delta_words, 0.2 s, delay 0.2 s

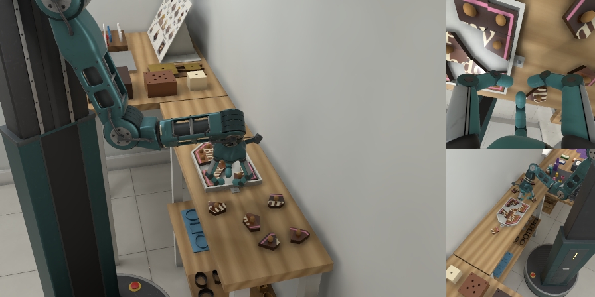R 36 811 1082, 0 100 1, 0 1 -100, 27, tips 0 -23 137, 19 11 136, -19 11 136. Base. Camera 856, 1 54 84, 100 -3 0

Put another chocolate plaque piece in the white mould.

R right 52 down 1 near 102 cw 25 open 1t500500500i500500500m500500500 B500500500
